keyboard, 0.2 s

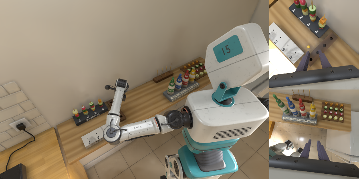R 599 733 799, -20 93 32, 85 0 53, 27. L -172 875 675, -26 97 3, 8 -1 100, 40. Base. Camera 921, -3 71 70, 100 4 0

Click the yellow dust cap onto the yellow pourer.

L> a27 f13 s19 q5
